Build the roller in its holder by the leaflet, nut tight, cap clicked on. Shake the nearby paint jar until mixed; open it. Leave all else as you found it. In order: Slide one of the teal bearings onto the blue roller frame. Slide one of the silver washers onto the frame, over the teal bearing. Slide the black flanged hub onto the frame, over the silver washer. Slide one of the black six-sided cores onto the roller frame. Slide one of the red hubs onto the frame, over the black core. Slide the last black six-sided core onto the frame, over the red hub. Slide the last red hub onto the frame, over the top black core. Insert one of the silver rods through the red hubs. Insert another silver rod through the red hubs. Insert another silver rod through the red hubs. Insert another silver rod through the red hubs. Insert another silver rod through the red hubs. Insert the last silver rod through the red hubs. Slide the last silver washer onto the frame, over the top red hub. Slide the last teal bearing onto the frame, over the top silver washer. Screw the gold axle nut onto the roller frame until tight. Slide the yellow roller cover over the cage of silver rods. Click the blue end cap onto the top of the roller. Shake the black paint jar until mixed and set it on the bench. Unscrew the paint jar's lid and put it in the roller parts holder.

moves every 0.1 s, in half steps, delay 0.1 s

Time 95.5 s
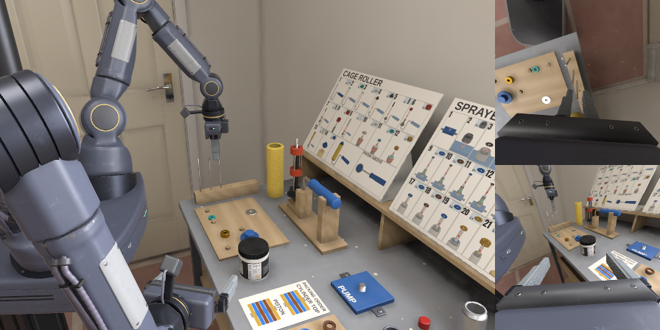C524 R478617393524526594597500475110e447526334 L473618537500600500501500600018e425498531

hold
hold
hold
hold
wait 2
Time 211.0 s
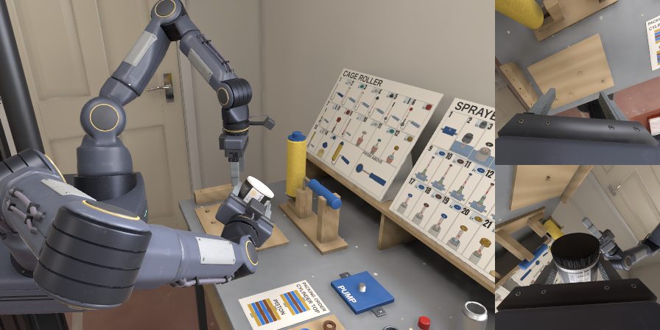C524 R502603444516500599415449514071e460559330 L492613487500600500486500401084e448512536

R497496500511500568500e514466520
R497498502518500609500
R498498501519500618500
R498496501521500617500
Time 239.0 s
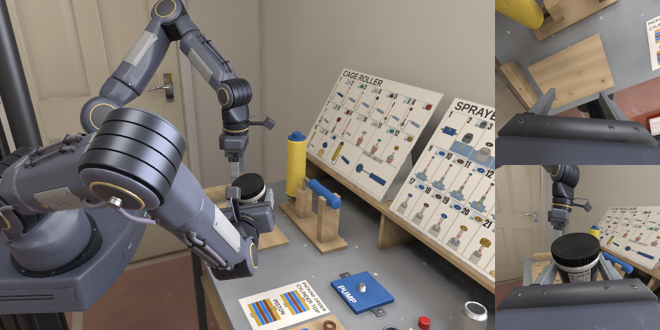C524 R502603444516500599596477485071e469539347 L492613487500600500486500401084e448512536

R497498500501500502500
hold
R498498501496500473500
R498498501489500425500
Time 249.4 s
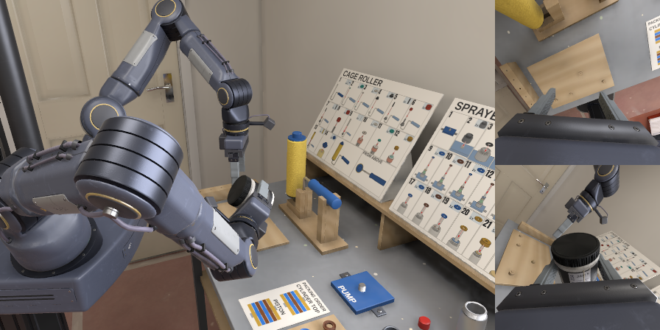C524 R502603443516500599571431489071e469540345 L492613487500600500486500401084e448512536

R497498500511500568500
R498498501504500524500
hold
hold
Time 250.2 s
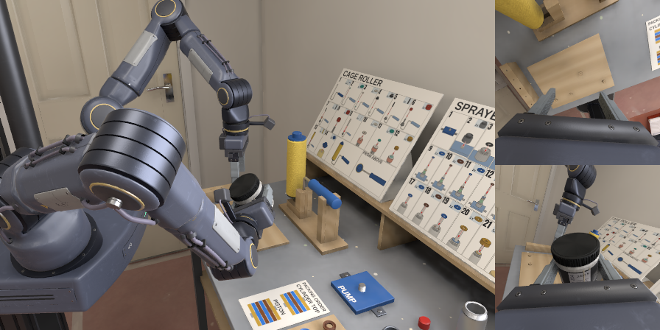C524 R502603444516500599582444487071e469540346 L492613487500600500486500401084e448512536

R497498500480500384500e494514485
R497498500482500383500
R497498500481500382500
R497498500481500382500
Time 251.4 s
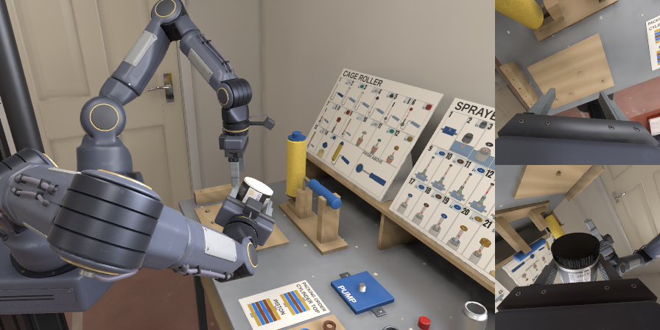C524 R502603443516500599418444513071e464550335 L492613487500600500486500401084e448512536

R497496500519500614500
R497496500519500614500
R498498501521500617500
R498498501521500617500
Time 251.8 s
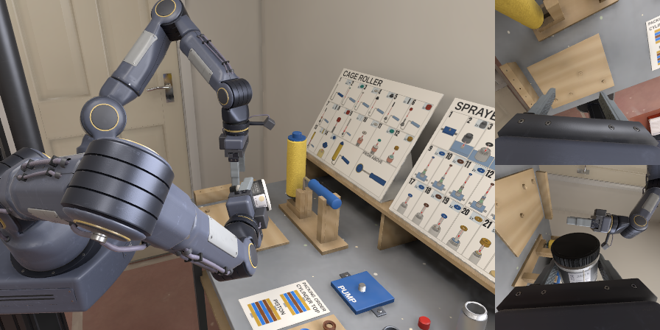C524 R502603443516500599491400502071e467544341 L492613487500600500486500401084e448512536

R498498501519500618500
R497498500518500617500
R497498500520500616500
R498498501518500599500
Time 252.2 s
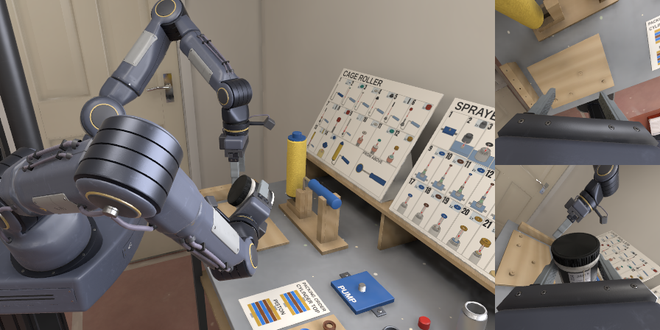C524 R502603443516500599572431489071e469540345 L492613487500600500486500401084e448512536

R498498501504500519500
R498496501489500432500
R497498500482500391500e496506491
R497498500481500382500
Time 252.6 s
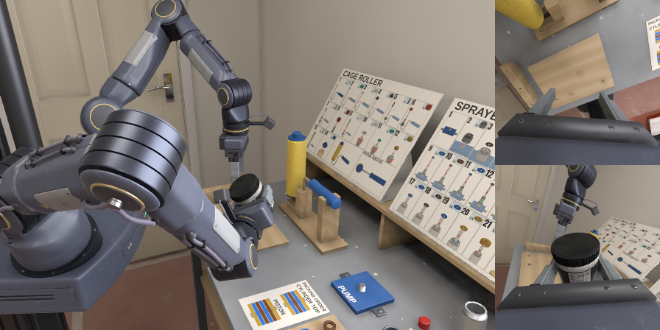C524 R502603444516500599582444487071e469540346 L492613487500600500486500401084e448512536

R497498500482500383500
R497498500481500386500
R497498500481500382500
R497496500481500382500
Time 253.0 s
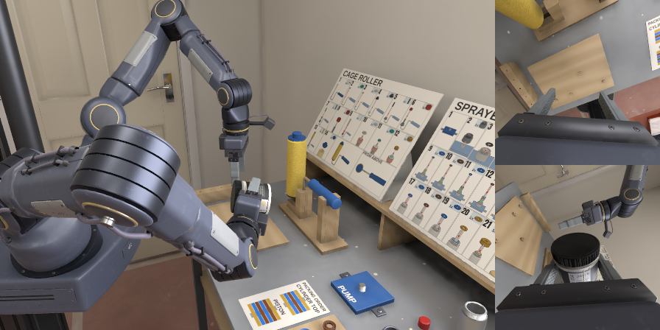C524 R502603443516500599509400498071e468543342 L492613487500600500486500401084e448512536

R498498501482500383500
R498498501481500382500
R497498500480500384500
R497498500483500399500
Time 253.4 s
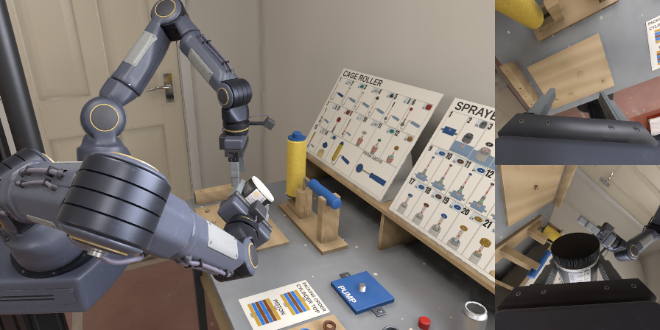C524 R502603444516500599428431512071e465548337 L492613487500600500486500401084e448512536

R497498500498500480500
R497496500511500568500
R498496501518500609500
R498498501519500614500
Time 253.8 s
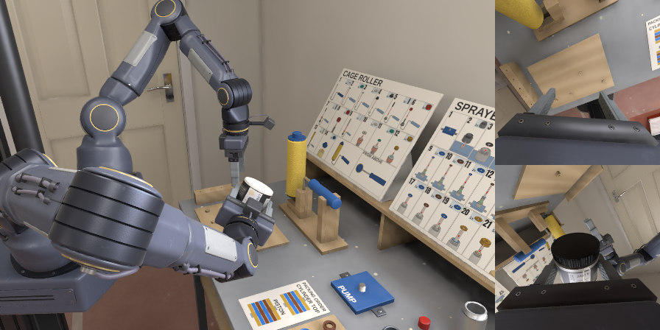C524 R502603443516500599419443513071e464549336 L492613487500600500486500401084e448512536

R498498501520500616500
R498496501519500618500
R498498501518500617500
R497498500519500614500
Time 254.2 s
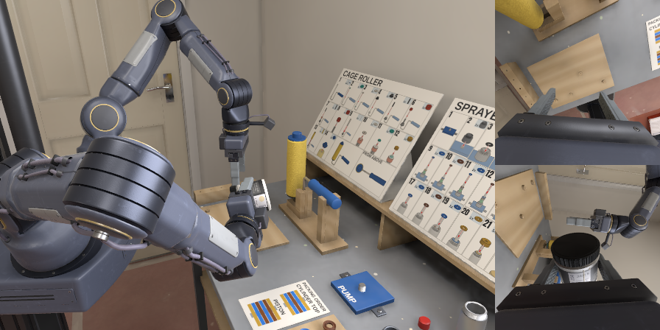C524 R502603444516500599492400502071e467544341 L492613487500600500486500401084e448512536

R497498500520502616500
R498498501520502620500
R498498501521500617500
R498496501518500609500
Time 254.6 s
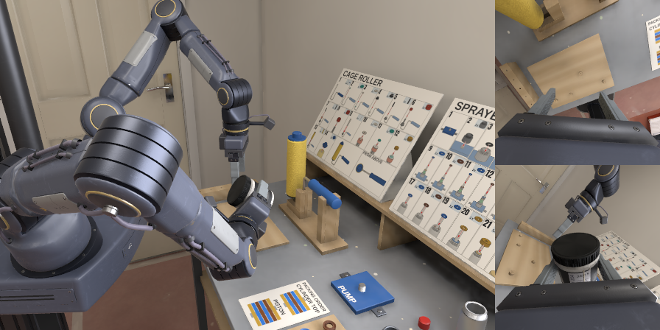C524 R502603443517500599571431488071e469540345 L492613487500600500486500401084e448512536

R497498500510500566500
R497498500504500524500
hold
hold
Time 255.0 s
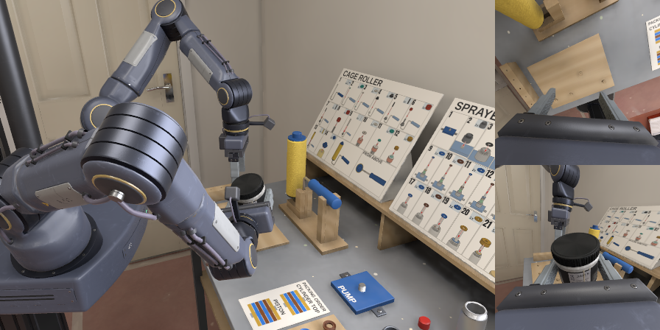C524 R502603444516500599596477484071e469538348 L492613487500600500486500401084e448512536

R498498501492500450500
R498498501484500401500e498508490
R497496500482500383500
R497496500482500383500
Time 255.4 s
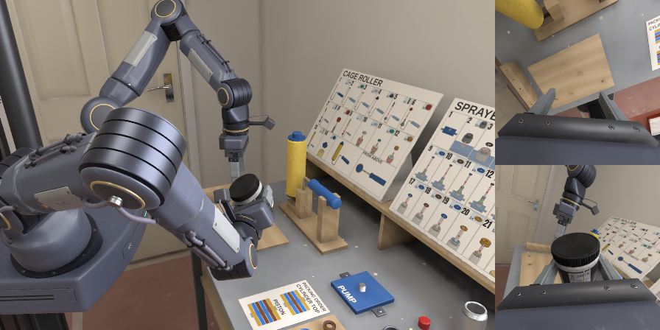C524 R502603444516500599582444487071e469539347 L492613487500600500486500401084e448512536

R497498500481500382500
R497498500480500384500
R497498500480500384500
R497498500481498382500
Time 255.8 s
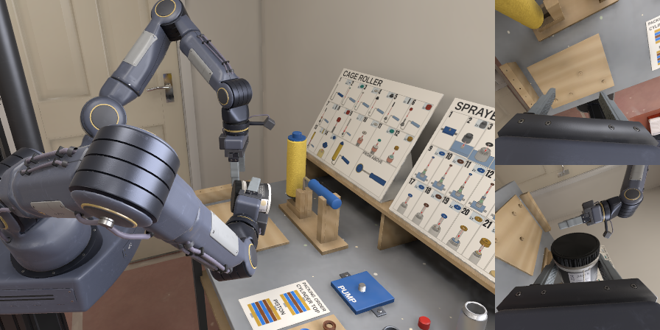C524 R502603443517500599509400499071e467543342 L492613487500600500486500401084e448512536

R498498501481498382500
R498498501482500383500
R497496500481500382500
R497496500484500401500e489522481
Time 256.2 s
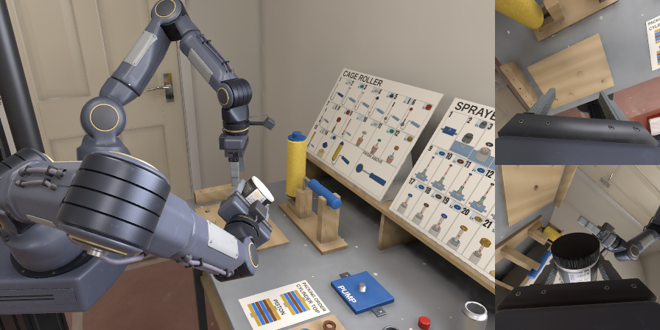C524 R502603444516500599428432512071e465548337 L492613487500600500486500401084e448512536

R497498500498500480500
R498498501511500568500
R498496501518500609500
R498496501519500618500
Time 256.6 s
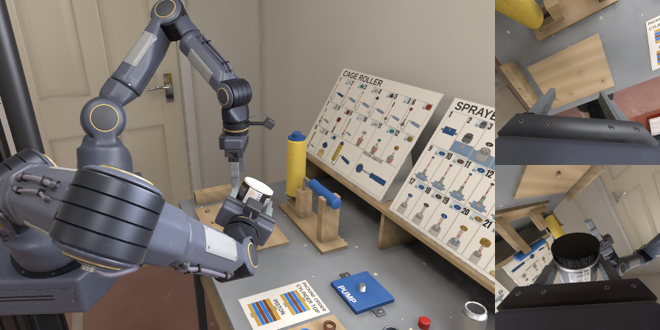C524 R502603443516500599418445513071e464549336 L492613487500600500486500401084e448512536

R497498500520500616500
R498498501520500616500
R498498501520500616500
R498498501518500617500
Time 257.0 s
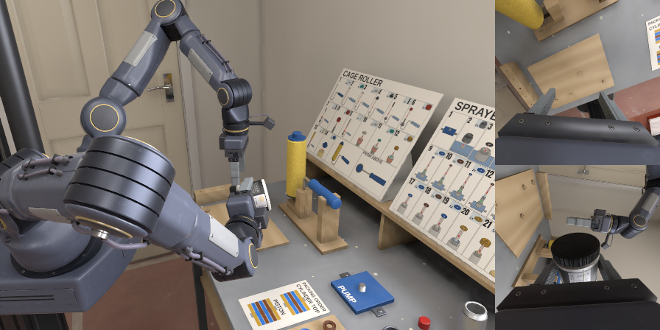C524 R502603443516500599491400501071e467544341 L492613487500600500486500401084e448512536

R497498500520500616500
R497498500519500618500
R497498500518500617500
R498496501517500601500
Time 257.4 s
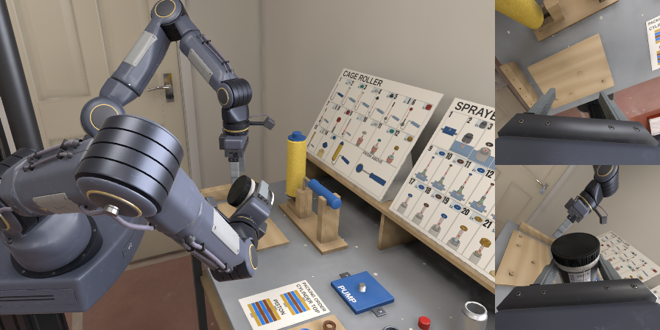C524 R502603443516500599571431488071e469540346 L492613487500600500486500401084e448512536

R498496501505500521500
R498498501489502432500
R497498500482502391500e496510488
R497498500482500383500
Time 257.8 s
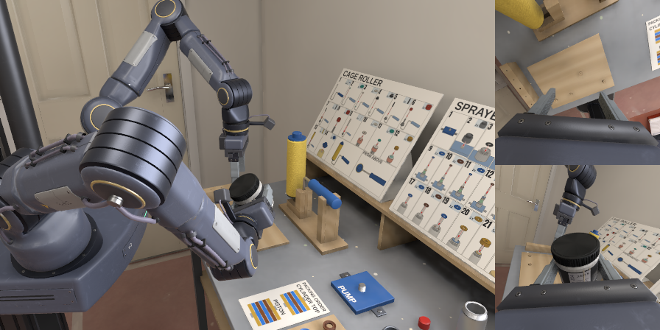C524 R502603444517500599582444486071e469539346 L492613487500600500486500401084e448512536

R497498500480498384500
R497498500480498384500
R497498500482500383500
R498498501482500383500
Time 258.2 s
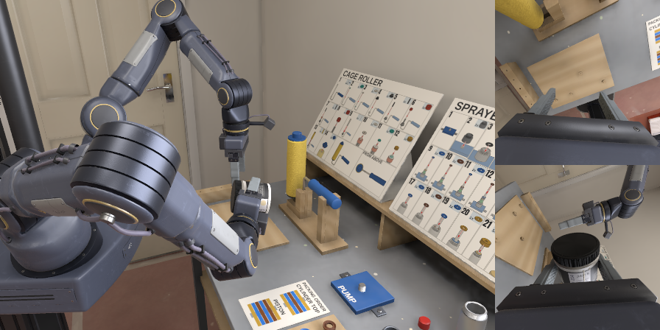C524 R502603443516500599508400499071e468542343 L492613487500600500486500401084e448512536

R498498501481500382500
R497496500481500382500
R497496500481500382500
R497498500484500397500
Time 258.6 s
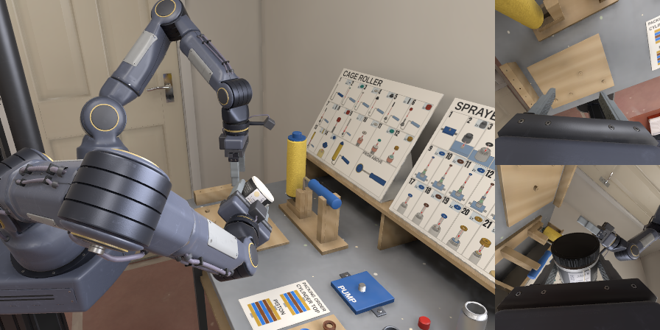C524 R502603444516500599429431512071e465547337 L492613487500600500486500401084e448512536

R497498500498500480500
R499498498512500570500
R498498501517500608500
R498498501518500617500e515470529
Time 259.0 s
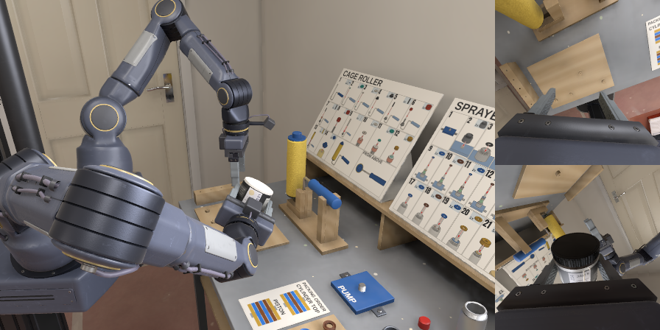C524 R502603443516500599418444513071e464549336 L492613487500600500486500401084e448512536

R497496502520500616500
R498496501521500617500
R498498501520500616500
R498498501520500616500
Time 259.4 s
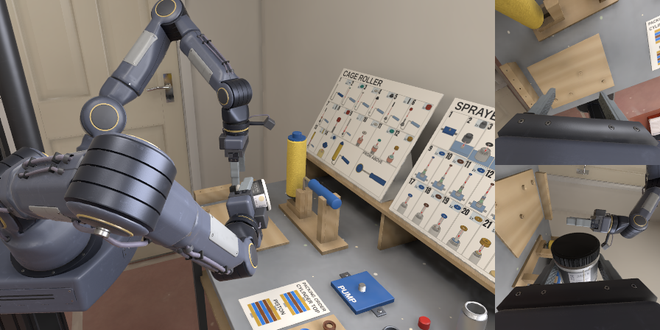C524 R502603443516500599492400501071e467543341 L492613487500600500486500401084e448512536

R497498500518500617500
R497498500518500617500
R498496501520500616500
R498498501519500607500
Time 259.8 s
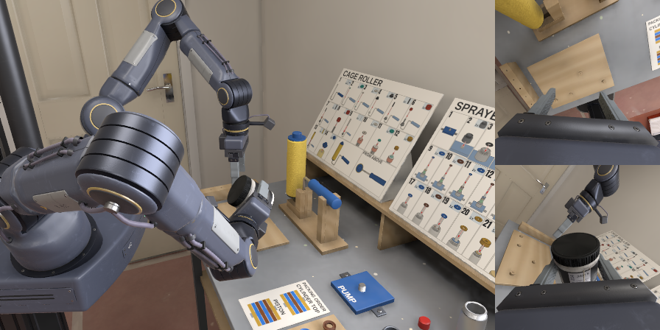C524 R502603443516500599572431489071e469539346 L492613487500600500486500401084e448512536

R498498501512500570500
hold
R497496500
R497496500500500500500
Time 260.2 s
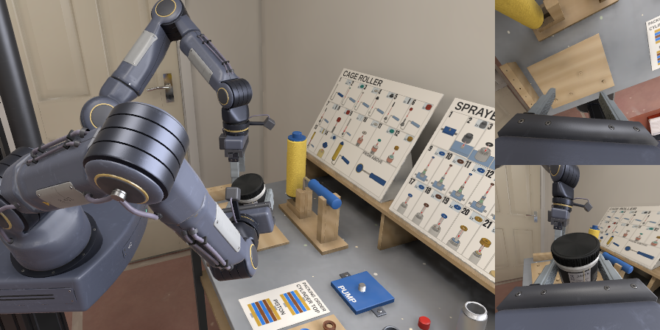C524 R502603444516500599596477484071e470538348 L492613487500600500486500401084e448512536

hold
hold
R497498500493500451500
R497498500484500401500e497508492
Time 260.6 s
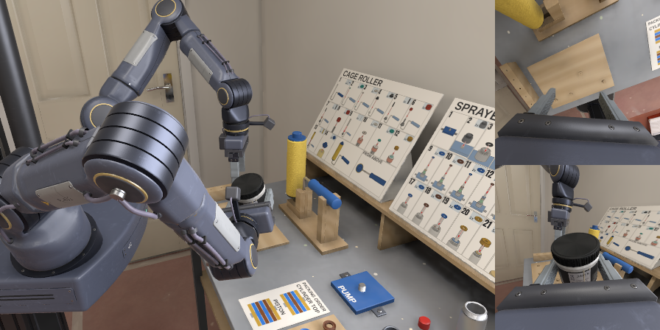C524 R502603444516500599596477484071e470538348 L492613487500600500486500401084e448512536

R497498500482500383500
R498498501481500386500
R498498501481500382500
R497498500481500382500
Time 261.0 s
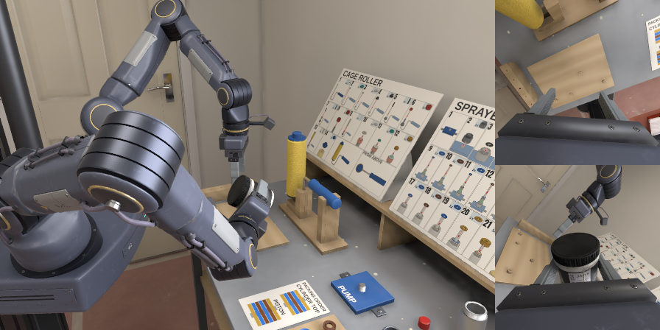C524 R502603444516500599551414492071e469540346 L492613487500600500486500401084e448512536

R497498500482500383500
R497498500481500382500
R499498498481500382500
R497496500480500384500
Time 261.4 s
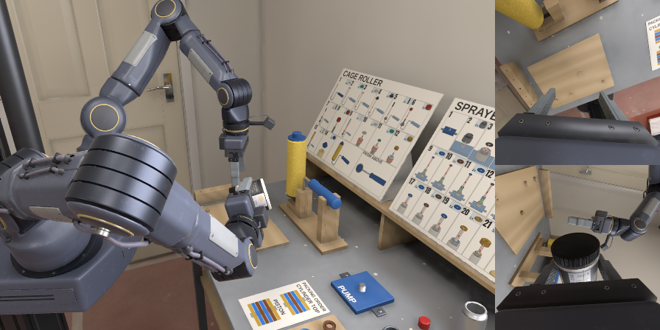C524 R502603444516500599465407506071e467544340 L492613487500600500486500401084e448512536

R498496501481500382500
R498498501483500399500
R497498500498500480500
R497498500511500568500
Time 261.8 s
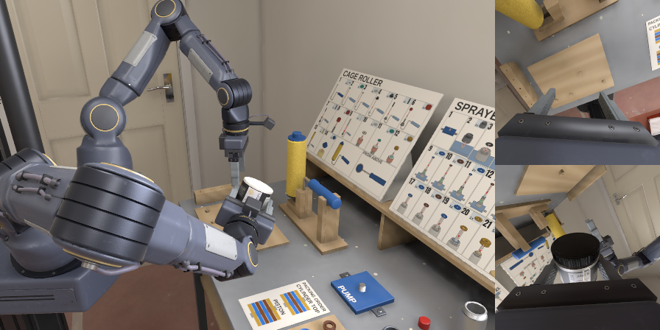C524 R502603444516500599408464515071e464550335 L492613487500600500486500401084e448512536

R498498501518500609500
R498498501519500614500
R497498500521500617500e515472529
R497496500520500616500
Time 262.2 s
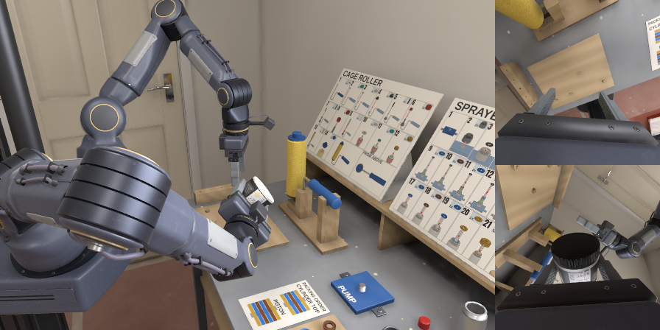C524 R502603443516500599450414509071e466546339 L492613487500600500486500401084e448512536

R498496501519500618500
R498498501520500616500
R498498501519500614500
R498498501519500618500
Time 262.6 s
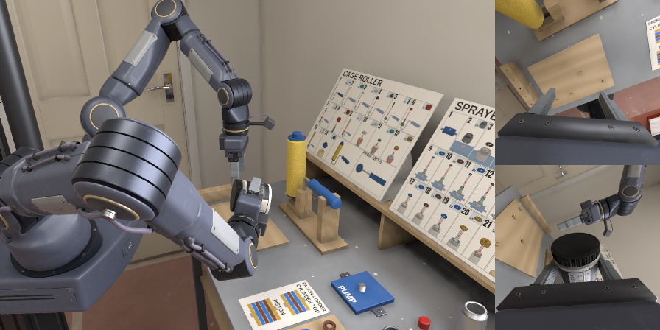C524 R502603443516500599534406495071e468541345 L492613487500600500486500401084e448512536

R498498501519500618500
R497498500518500602500
R497498500504502519500
R497496500490500429500
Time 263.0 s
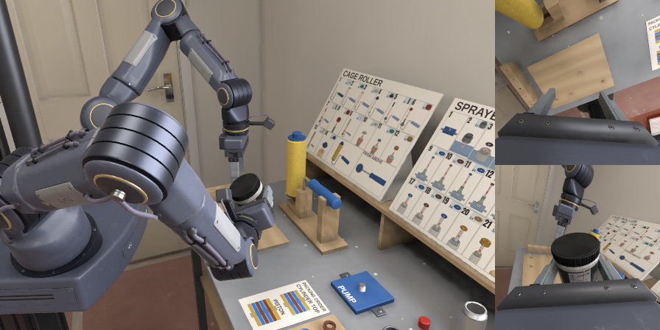C524 R502603444516500599592465485071e470538348 L492613487500600500486500401084e448512536

R497496500482500391500
R499498498481500382500
R498498501482500383500
R498498501482500383500
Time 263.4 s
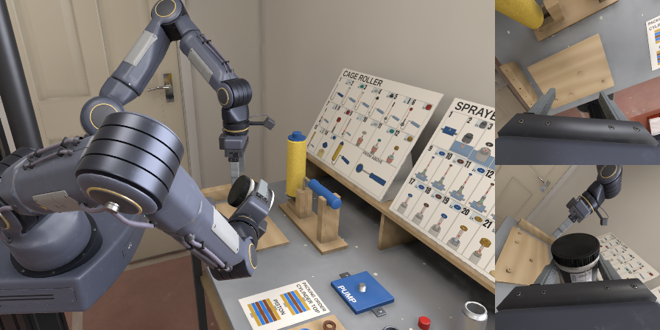C524 R502603443516500599550414492071e468540345 L492613487500600500486500401084e448512536

R497498500480500384500e494514487
R497498500481500382500
R497498500481500382500
R497498500481500382500
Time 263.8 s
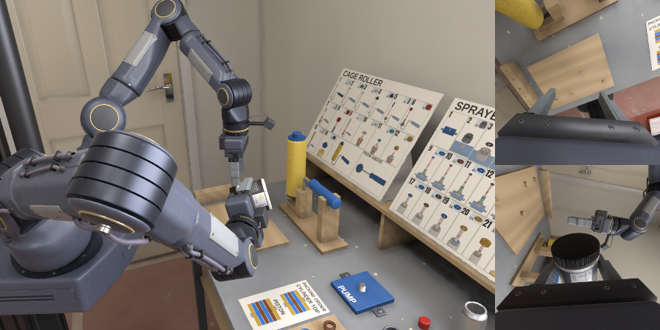C524 R502603444516500599466406506071e467544341 L492613487500600500486500401084e448512536

R497498500480500384500
R498496501483500399500
R498496501498500480500
R497498500512500570500
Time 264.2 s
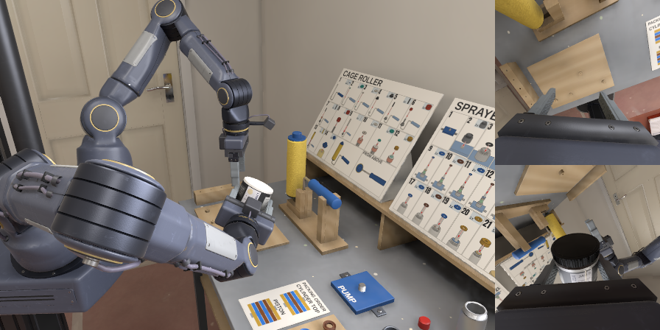C524 R502603443516500599408465515071e464549336 L492613487500600500486500401084e448512536

R497498500518500609500
R497498502520500616500
R498498501518500617500
R498498501518500617500
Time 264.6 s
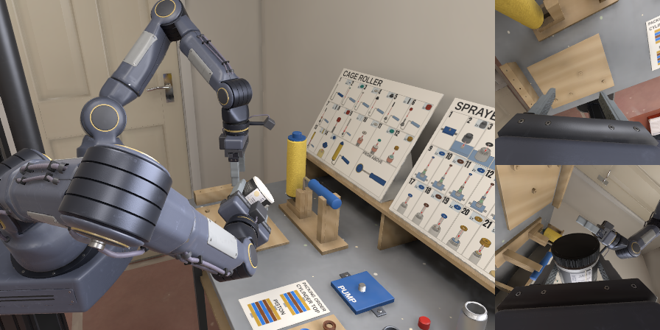C524 R502603444516500599450414508071e466545340 L492613487500600500486500401084e448512536

R498496501520500616500
R497498500520500616500
R499498498520500616500
R498498501520500616500
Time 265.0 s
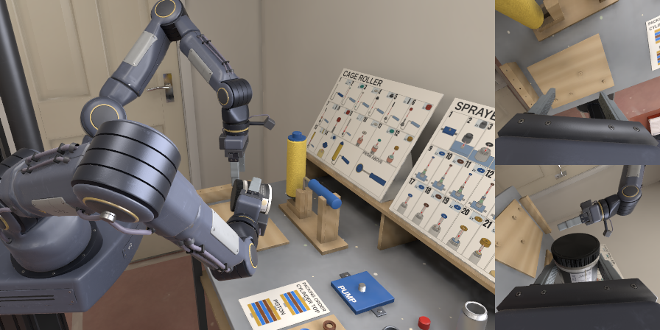C524 R502603443516500599535407495071e468541344 L492613487500600500486500401084e448512536

R498496501520500616500
R497498500517500608500
R497498500512500570500
R498498501504502524500
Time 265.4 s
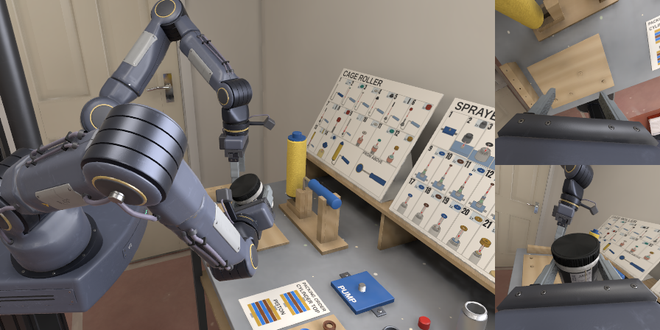C524 R502603443516500599593467485071e470538348 L492613487500600500486500401084e448512536

hold
R497496500500500500500
hold
hold
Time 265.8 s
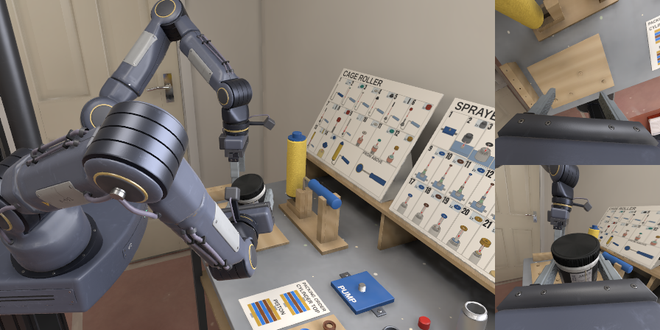C524 R502603443517500599596477484071e470538349 L492613487500600500486500401084e448512536

R498546501490500514500
R498594501481500528500e530528525
R497612500477502533500e535534532
R499610498477506530500
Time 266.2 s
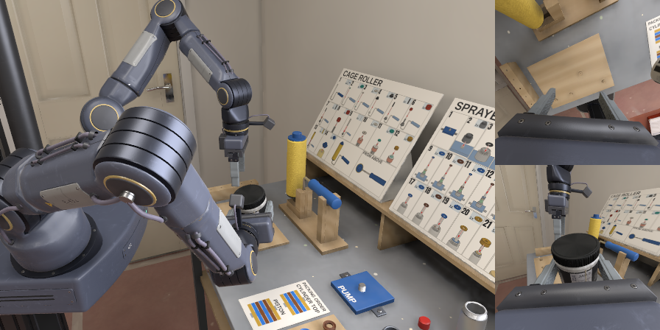C524 R502613444516509598598487485071e473541351 L492613487500600500486500401084e448512536

R499608498482504520500
R497604500486502508500
R497584500491500501500
R497558500
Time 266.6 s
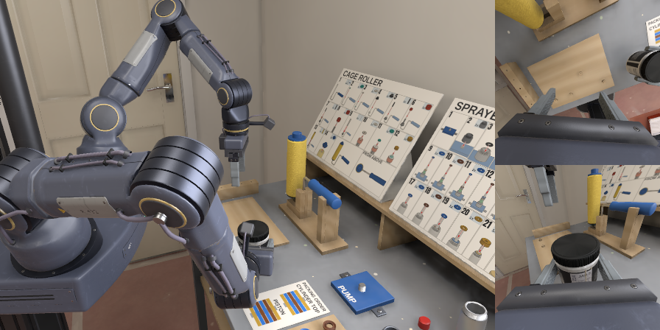C524 R502637443516525596599500484071e479552356 L492613487500600500486500401084e448512536

R499536498
R499524498
R497510500
hold
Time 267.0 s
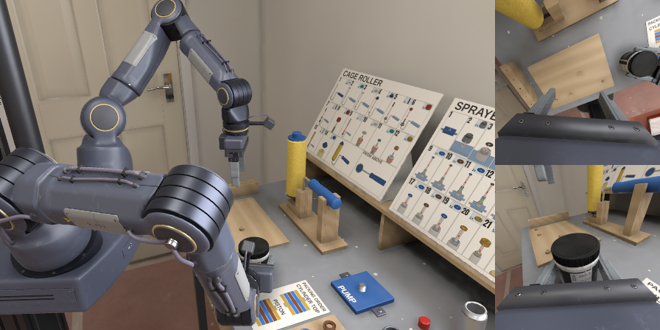C524 R502647443515525596599500484071e481561356 L492613487500600500486500401084e448512536

hold
L506506459500518500500
L514512419500538500500
L518514400500546500500
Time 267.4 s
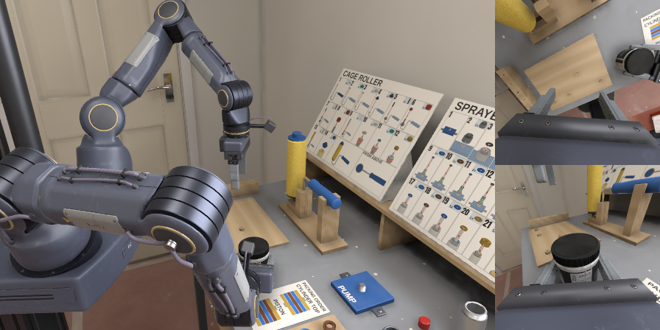C524 R502647443516525596599500484071e481561356 L493614482500600500477500403084e451513535

L518514400500546500500
L517514403500546500500
L517512405499544498500
L516512404499544498500
